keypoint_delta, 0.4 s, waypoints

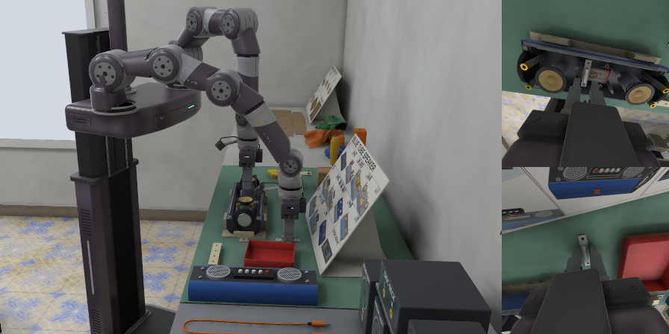R 116 679 1344, 0 100 0, -5 0 -100, 20. L -4 596 1539, 0 100 0, -5 0 -100, 20. Base. Camera 697, 0 33 94, 100 -1 0

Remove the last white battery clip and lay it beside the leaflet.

R496456502501499500500499500 L501531499501500500501500500 B500500500
